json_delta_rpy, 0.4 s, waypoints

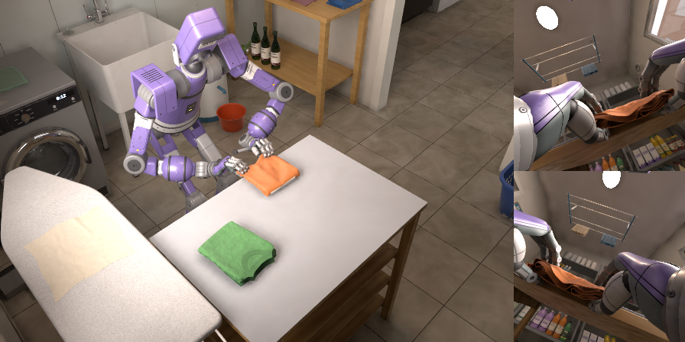R 444 -43 823, 93 31 -18, 19 0 98, 28, tips 16 23 125, 21 65 126, 4 66 125, -12 66 122. L 445 74 825, 93 -31 -18, -19 0 -98, 27, tips 15 -24 124, 21 -66 125, 4 -66 126, -13 -65 122. Base. Camera 1543 -946 2102, -56 49 -67, 68 73 -3

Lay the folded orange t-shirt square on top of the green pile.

{"right": {"position": {"x": 0.0, "y": 0.0, "z": 2.0}, "grip": 0.11, "thumb": {"thumb_x": -0.5, "thumb_y": 9.5, "thumb_z": 0.0}, "index": {"index_x": 0.0, "index_y": -9.7, "index_z": 0.1}, "middle": {"middle_x": 0.0, "middle_y": -8.9, "middle_z": 0.2}, "ring": {"ring_x": 0.0, "ring_y": -8.1, "ring_z": 0.1}}, "left": {"position": {"x": 0.0, "y": 0.0, "z": 2.0}, "rotation": {"roll": 0.0, "pitch": 0.4, "yaw": 0.0}, "grip": 0.13, "thumb": {"thumb_x": 0.1, "thumb_y": -7.3, "thumb_z": 0.1}, "index": {"index_x": 0.0, "index_y": 8.1, "index_z": 0.1}, "middle": {"middle_x": 0.0, "middle_y": 9.1, "middle_z": 0.1}, "ring": {"ring_x": 0.0, "ring_y": 9.7, "ring_z": -0.4}}, "base": {"forward": 0.5, "left": 0.0, "turn_left": 0.0}}
